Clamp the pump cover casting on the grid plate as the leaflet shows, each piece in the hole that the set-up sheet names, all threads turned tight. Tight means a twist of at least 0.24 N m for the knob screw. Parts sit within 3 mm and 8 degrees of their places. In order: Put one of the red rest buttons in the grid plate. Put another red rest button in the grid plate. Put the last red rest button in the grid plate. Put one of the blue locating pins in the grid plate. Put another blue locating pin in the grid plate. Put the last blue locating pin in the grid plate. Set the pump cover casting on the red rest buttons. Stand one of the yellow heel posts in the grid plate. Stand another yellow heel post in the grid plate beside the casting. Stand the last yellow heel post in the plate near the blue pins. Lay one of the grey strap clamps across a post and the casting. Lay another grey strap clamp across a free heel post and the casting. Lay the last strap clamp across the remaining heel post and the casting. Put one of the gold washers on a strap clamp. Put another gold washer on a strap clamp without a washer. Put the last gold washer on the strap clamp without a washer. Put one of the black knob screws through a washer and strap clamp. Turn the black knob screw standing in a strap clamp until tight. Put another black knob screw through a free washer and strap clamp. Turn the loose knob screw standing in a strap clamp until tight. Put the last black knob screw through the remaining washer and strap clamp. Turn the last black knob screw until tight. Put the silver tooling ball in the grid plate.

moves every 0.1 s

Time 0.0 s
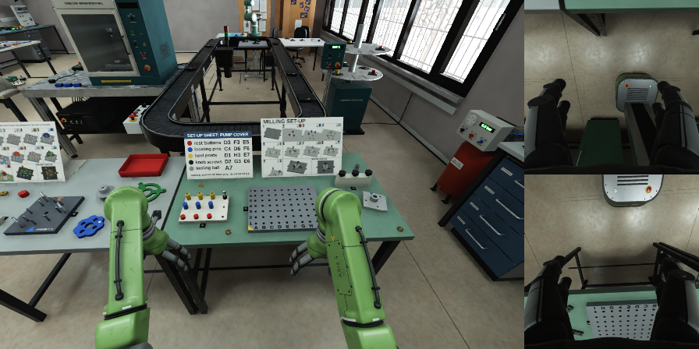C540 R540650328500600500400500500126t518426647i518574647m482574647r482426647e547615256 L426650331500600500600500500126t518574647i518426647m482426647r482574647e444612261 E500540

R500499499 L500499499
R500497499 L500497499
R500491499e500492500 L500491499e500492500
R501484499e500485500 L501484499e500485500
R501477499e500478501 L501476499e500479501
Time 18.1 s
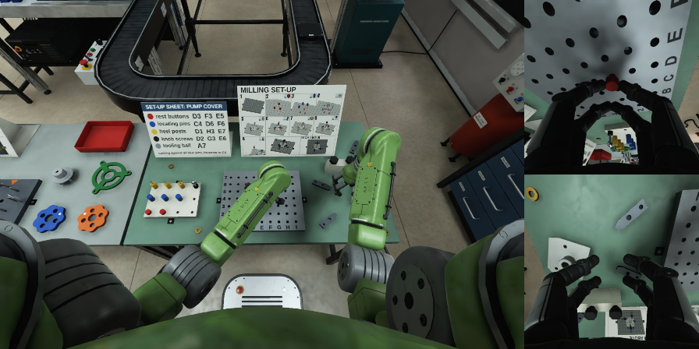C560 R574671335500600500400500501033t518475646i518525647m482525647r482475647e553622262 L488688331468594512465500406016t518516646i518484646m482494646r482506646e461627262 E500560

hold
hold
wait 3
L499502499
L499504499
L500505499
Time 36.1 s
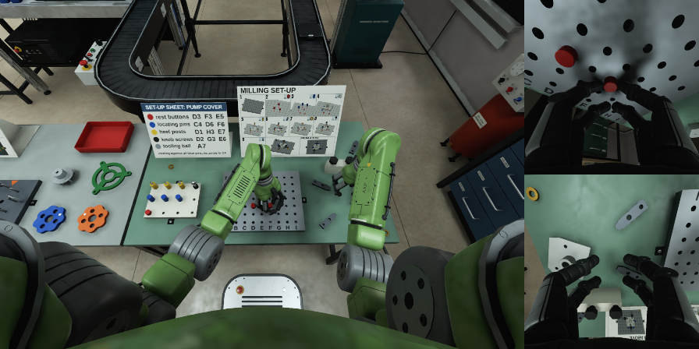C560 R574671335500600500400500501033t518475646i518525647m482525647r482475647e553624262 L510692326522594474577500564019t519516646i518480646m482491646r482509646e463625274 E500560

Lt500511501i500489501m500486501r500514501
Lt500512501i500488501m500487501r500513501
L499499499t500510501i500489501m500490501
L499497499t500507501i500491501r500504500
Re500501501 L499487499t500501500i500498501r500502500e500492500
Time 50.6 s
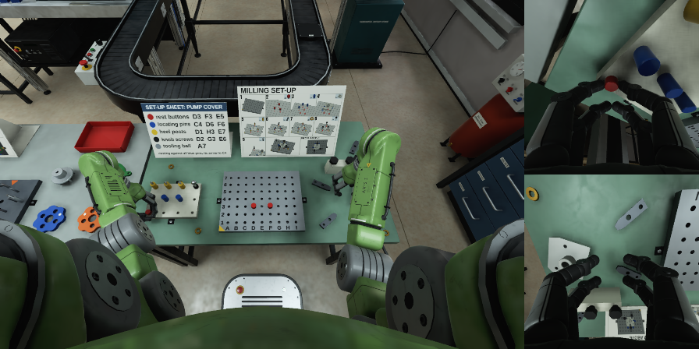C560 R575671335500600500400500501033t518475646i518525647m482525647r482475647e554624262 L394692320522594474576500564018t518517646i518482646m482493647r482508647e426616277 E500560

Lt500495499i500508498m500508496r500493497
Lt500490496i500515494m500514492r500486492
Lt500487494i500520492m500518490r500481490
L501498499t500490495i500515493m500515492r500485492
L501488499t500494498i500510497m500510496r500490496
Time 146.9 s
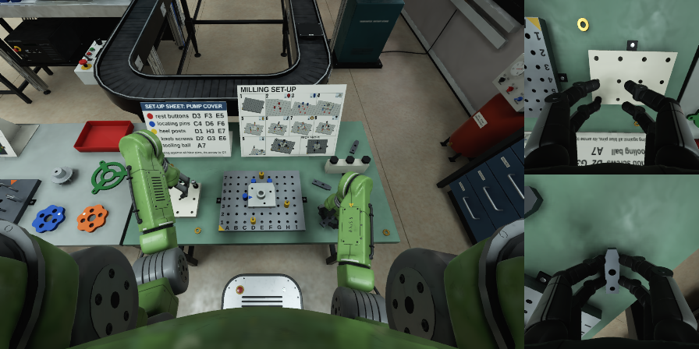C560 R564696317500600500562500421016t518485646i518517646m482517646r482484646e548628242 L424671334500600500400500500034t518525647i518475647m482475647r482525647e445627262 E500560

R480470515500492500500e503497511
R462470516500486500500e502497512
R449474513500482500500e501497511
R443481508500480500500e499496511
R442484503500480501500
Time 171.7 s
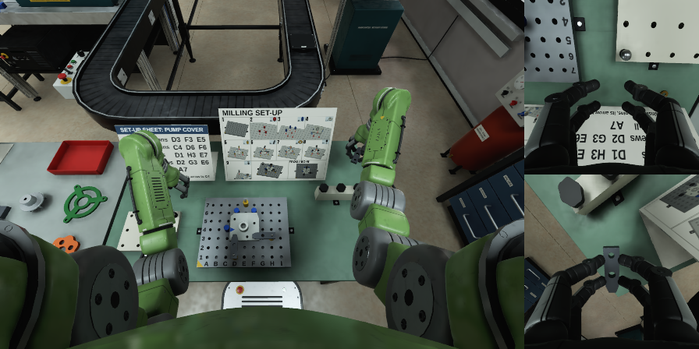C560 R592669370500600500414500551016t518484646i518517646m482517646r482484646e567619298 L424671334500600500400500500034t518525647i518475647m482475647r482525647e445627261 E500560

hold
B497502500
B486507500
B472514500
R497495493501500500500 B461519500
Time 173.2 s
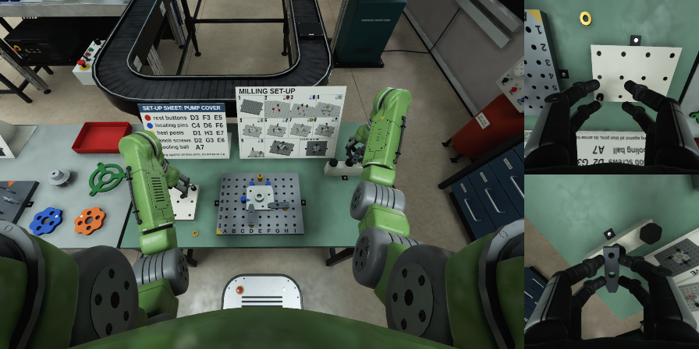C560 R591670370500600500414500551016t518484646i518517646m482517646r482484646e566619296 L423671333499600500400499500034t518525647i518475647m482475647r482525647e444627259 E500560

hold
hold
hold
hold
hold
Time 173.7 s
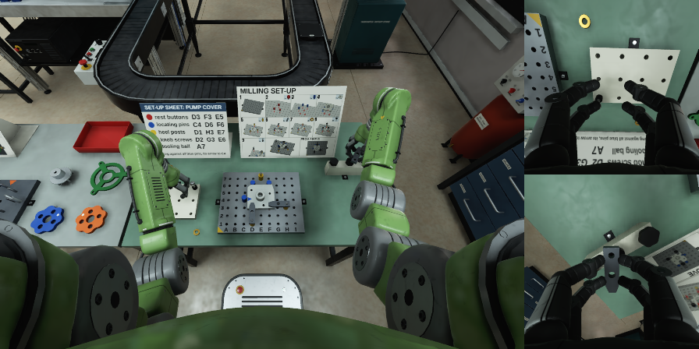C560 R592669371500600500414500551016t518484646i518517646m482517646r482484646e567618298 L424671334500600500400500500034t518525647i518475647m482475647r482525647e445627261 E500560

R491499496500489500500
R479498493500477500500
R467498491500465500500
R460498491500456500500
R455499491500451500500
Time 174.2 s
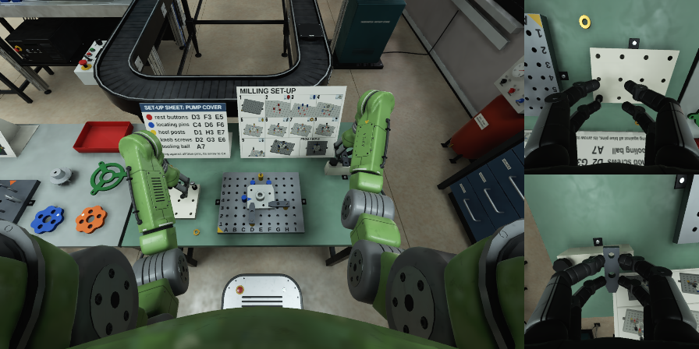C560 R577669368500600500400500496016t518484646i518517646m482517646r482484646e561621295 L424671334500600500400500500034t518525647i518475647m482475647r482525647e445627262 E500560

R454499492500449500500
R455500491500449500500
R456500491499449501500
R456499490499449501500
R456499490500449500500
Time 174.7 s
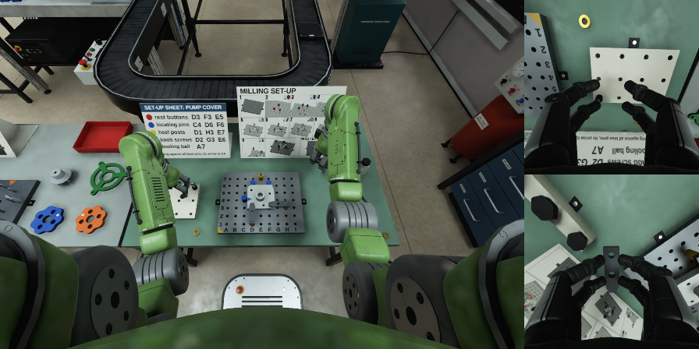C560 R556669364500600500437500422016t518484646i518517646m482517646r482484646e551622288 L424671334500600500400500500034t518525647i518475647m482475647r482525647e445627261 E500560

R455499490500449500500
R455499491500449501500
R456499491500449501500
R456500491500448500500
R455499491500449500500
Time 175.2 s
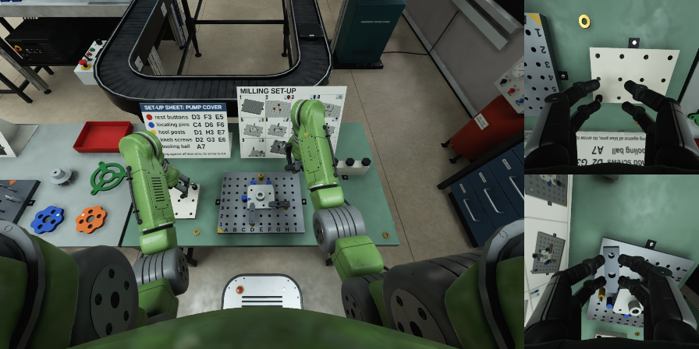C560 R529669359501600500536500407016t518484646i518517646m482517646r482484646e543621285 L424671334500600500400500500034t518525647i518475647m482475647r482525647e445627262 E500560

R455499490500449501500
R456499490500449501500
R456500490500449501500
R457502491500450501500
R459506491500453501500
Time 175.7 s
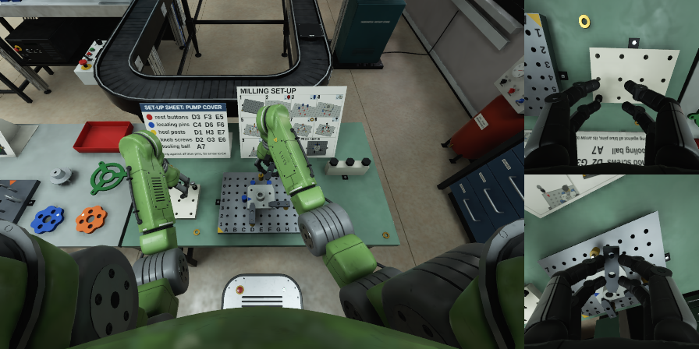C560 R506670355500600500597500474016t518484646i518517646m482517646r482484646e535618284 L424671334500600500400500500034t518525647i518475647m482475647r482525647e445627262 E500560

R471515493500466500500
R485522496500481500500
R495521498500492501500
R500515498
R502507499
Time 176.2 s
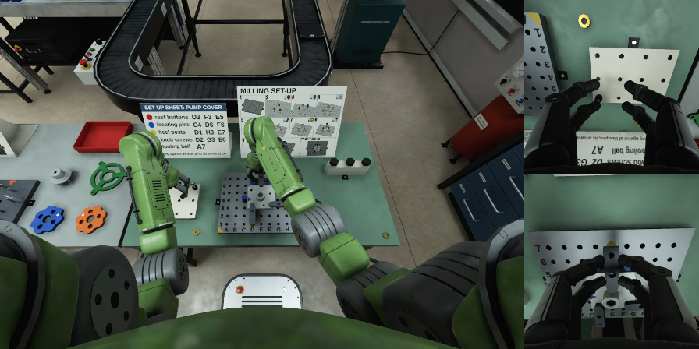C560 R499680354501600499600499500016t518484646i518517646m482517646r482484646e531620284 L424671334500600500400500500034t518525647i518475647m482475647r482525647e446627261 E500560

hold
hold
hold
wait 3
R502499499
hold
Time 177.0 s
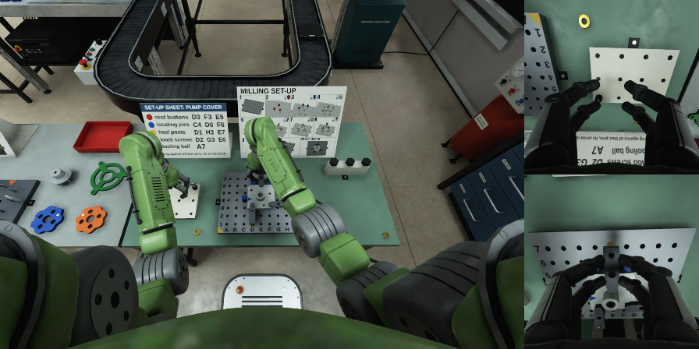C560 R499680354500600500600500500016t518484646i518517646m482517646r482484646e531620284 L424671334500600500400500500034t518525647i518475647m482475647r482525647e445627262 E500560

hold
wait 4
R499499497
R499500495
R499501496
R500502498
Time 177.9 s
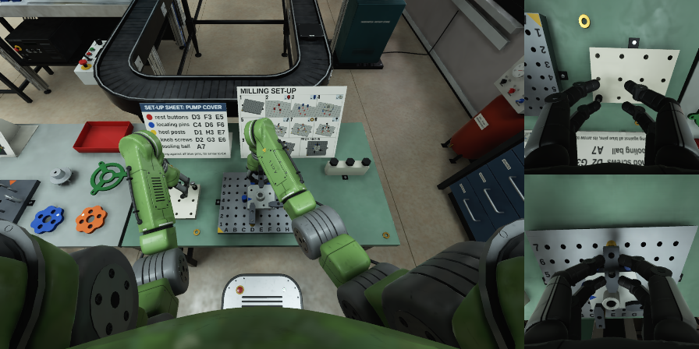C560 R499680353500600500600500500016t518484646i518517646m482517646r482484646e531621283 L424671334500600500400500500034t518525647i518475647m482475647r482525647e445627262 E500560

R501503499
R501503499
R501501499
hold
hold
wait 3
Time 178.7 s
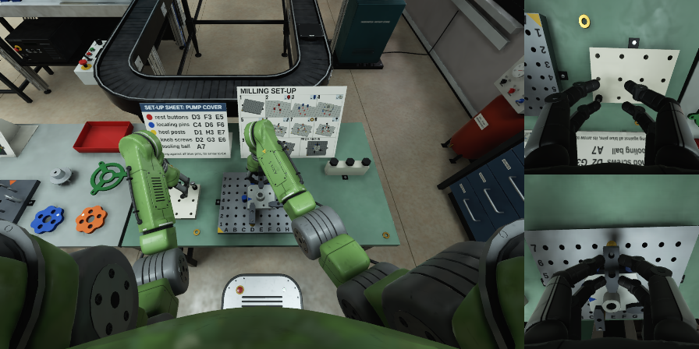C560 R499682353500600500600500500016t518484646i518517646m482517646r482484646e531621283 L424671334500600500400500500034t518525647i518475647m482475647r482525647e445627262 E500560

R501502499
R501505499
R500505499
R500504499
hold
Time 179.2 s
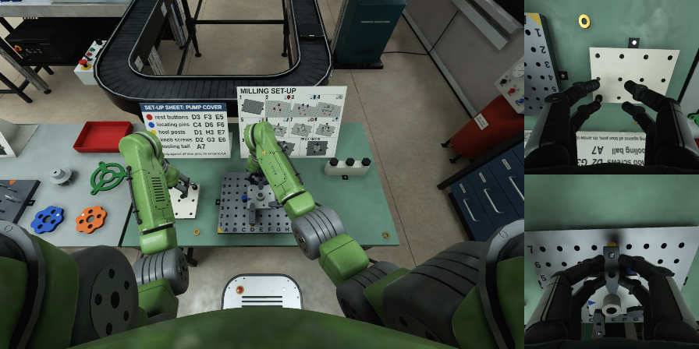C560 R499684353500600500600500500016t518484646i518517646m482517646r482484646e531622283 L424671334500600500400500500034t518525647i518475647m482475647r482525647e445627262 E500560

R501500499
hold
Rt500512496i500480492r500519492
hold
hold
hold
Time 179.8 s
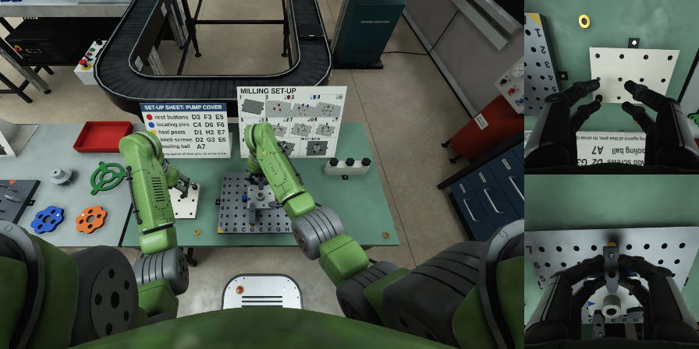C560 R499684353500600500600500500016t518484647i518516646m482517646r482484646e531622283 L424671334500600500400500500034t518525647i518475647m482475647r482525647e445627262 E500560

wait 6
Rt500506498i500490497m500490497r500510497
R501500499500499500500t500500501i500499500m500499500r500501500
Rt500499500i500501500m500501500r500499500
Rt500498500i500501500m500501500r500498500
Rt500498499i500502499m500502499r500498499
Rt500497500i500502500m500502500r500497500
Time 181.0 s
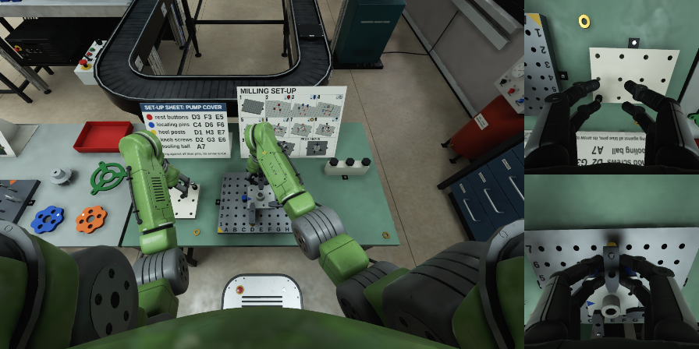C560 R499684353500600500600500501022t518481647i518519646m482519646r482482646e531622283 L424671334500600500400500500034t518525647i518475647m482475647r482525647e445627262 E500560

R500499499t500494500i500507500m500508500r500493500
R500496499500501500500i500506501m500508501r500491501
R501491499r500493501
R501484499m500501500r500498500
R501476499
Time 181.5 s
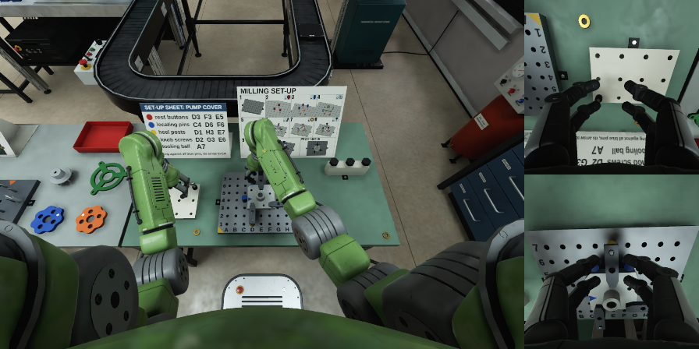C560 R499680353500600500600500500033t518475647i518525647m482526647r482474647e531621283 L424671334500600500400500500034t518525647i518475647m482475647r482525647e446627262 E500560

R501470499r500501500
R501473499
R500480499500500500500
R500489499
hold
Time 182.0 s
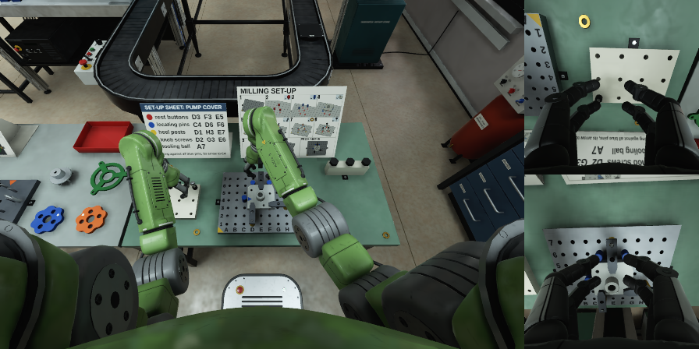C560 R499669353500600500600500500033t518475647i518525647m482525646r482475647e531617283 L424671334500600500400500500034t518525647i518475647m482475647r482525647e445627262 E500560

hold
hold
Rt500497501i500503501m500502501r500498501
Rt500485503i500514503m500514503r500486503
Rt500468504i500531503m500531504r500469504
Rt500461500i500541500m500542500r500459500
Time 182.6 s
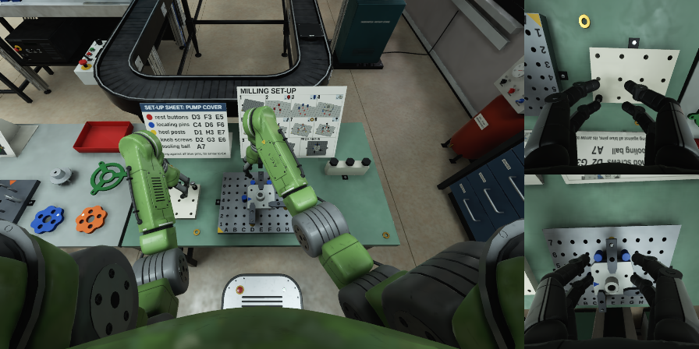C560 R499669353500600500600500500075t518453651i518544651m482545651r482455651e531617283 L424671334500600500400500500034t518525647i518475647m482475647r482525647e445627262 E500560

Rt500465496i500536496m500535497r500464496
Rt500480496i500522496m500522496
Rt500491497i500510497r500490497
Rt500497499
hold
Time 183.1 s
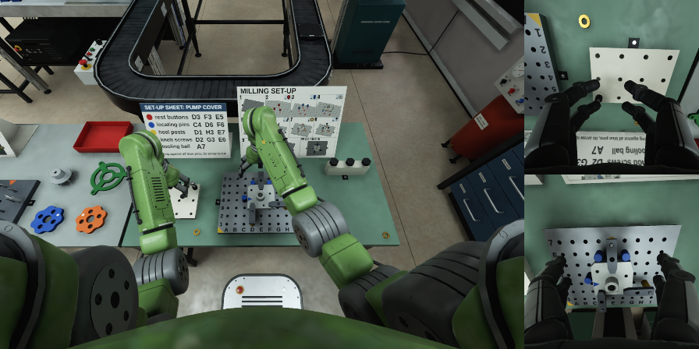C560 R499669353500600500600500500126t518426647i518573647m482574647r482427646e531617283 L424671334500600500400500500034t518525647i518475647m482475647r482525647e445627262 E500560

Rt500501500i500499500m500499500r500501500
R507501496500503500500t500512500i500494500m500494500r500507500
R518503491500509500500t500513500i500488500m500488500r500513500
R529505487499515500500t500511500i500489500m500489500r500512500
R538506483498520501500t500507500i500489500m500490500r500512500
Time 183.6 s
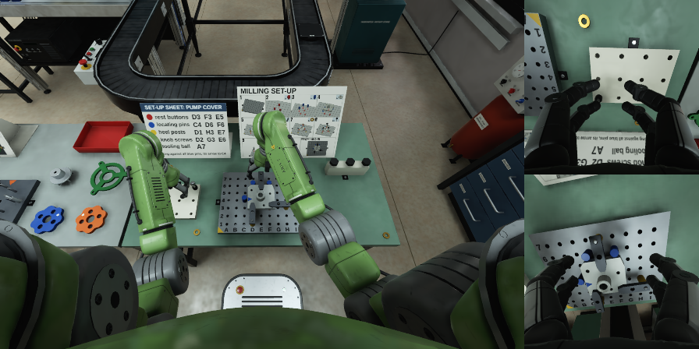C560 R507671349500600499599500484106t518439647i518562647m482562647r482439647e535619279 L424671334500600500400500500034t518525647i518475647m482475647r482525647e446627262 E500560

R544508480498523501500t500506500i500489500m500490500r500512500
R547509479498524500500i500489500m500490500r500512500
R549510479497525500500t500505500i500489500m500490500r500512500
R550510478497527500500t500506500i500489498m500490500r500512495
R550510478498527501500t500508499i500489493m500490496r500512490
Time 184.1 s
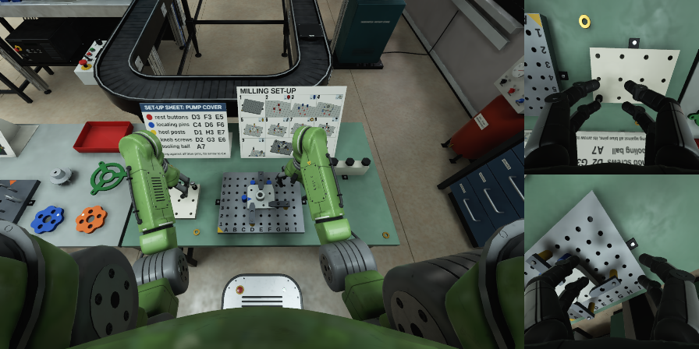C560 R532676338496600496581501441081t518448647i518545646m482548647r482458644e545625266 L424671334500600500400500500034t518525647i518475647m482475647r482525647e445627262 E500560

R550509478498526501500t500508500i500488489m500489493r500513485
R550510478498526501500t500509497i500488486m500488487r500511488
R549510478498526501500t500509494i500489490m500488487r500511493
R549510478498526501500t500509491i500490494m500489490r500505498
R550510478498526501500t500509488i500497498m500490495r500504499
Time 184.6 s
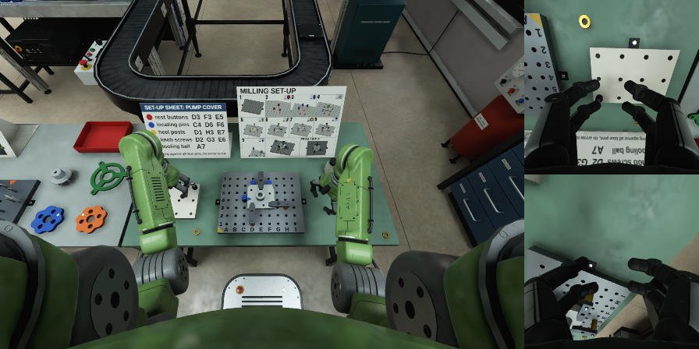C560 R558681327490599497544501410049t518463639i518528631m482529631r482473631e550628254 L424671334500600500400500500034t518525647i518475647m482475647r482525647e445627262 E500560

R550510478498526501500t500511490i500496500m500498499r500503500
R550510477498526501500t500509493i500497500m500496500
R549509478499526501500t500508497m500498500
R550510478499526501500t500496502i500497499m500496499r500503499
R550510478500526501500t500502498i500493497m500492497r500507497
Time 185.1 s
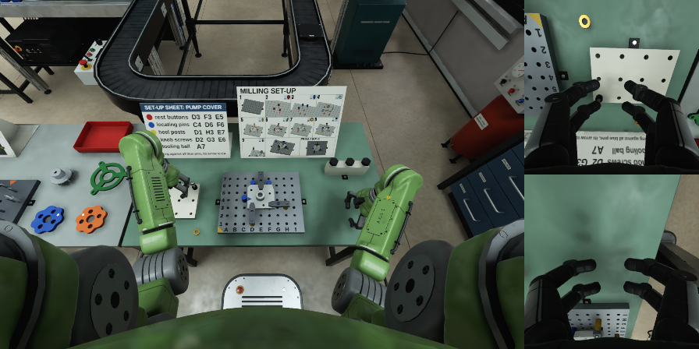C560 R582686316486599500502500400035t518473631i518524631m482524631r482476631e551630250 L424671334500600500400500500034t518525647i518475647m482475647r482525647e445627262 E500560

R549510478500526501500t500501499i500498499m500498499r500502499
R547509478500525501500t500507497i500495498m500496498r500504498
R546508479500524501500t500503501i500503502m500504502r500496502
R539507482500521500500
R532506486500516500500t500500501
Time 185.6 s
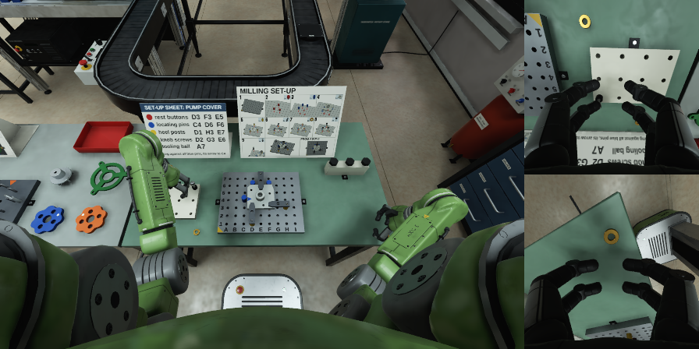C560 R607691305484598508456500410030t518476631i518523631m482523631r482477630e556632252 L424671334500600500400500500034t518525647i518475647m482475647r482525647e445627262 E500560

R521504491500510500500i500502500
hold
R501499498
R500499499500500499500
hold
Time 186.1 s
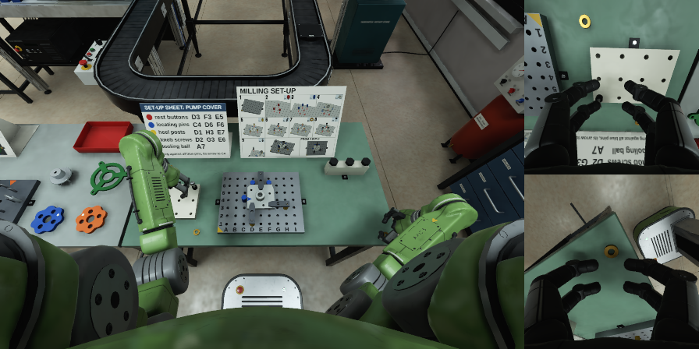C560 R611692303485598509450500413031t518476631i518524630m482524631r482476631e558633253 L424671334500600500400500500034t518525647i518475647m482475647r482525647e445627262 E500560

hold
hold
hold
R499499499
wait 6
R499500500
hold
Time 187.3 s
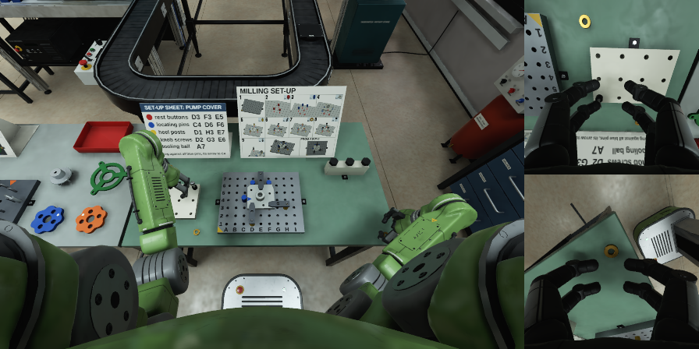C560 R610692303485598509450500413031t518476631i518524630m482524631r482476631e558633252 L424671334500600500400500500034t518525647i518475647m482475647r482525647e445627262 E500560

hold
hold
R499509499
R499519500
R499521500500501500500
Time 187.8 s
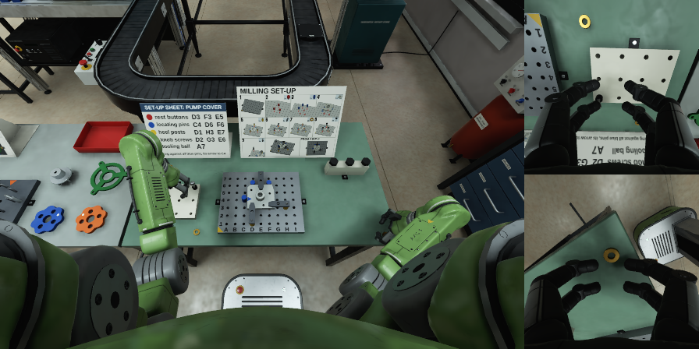C560 R610696304485598509450500413031t518476631i518524630m482524631r482476631e558634253 L424671334500600500400500500034t518525647i518475647m482475647r482525647e445627262 E500560

R499516499
R499509499
hold
hold
hold
R500500499t500506500i500495500m500495500r500505500
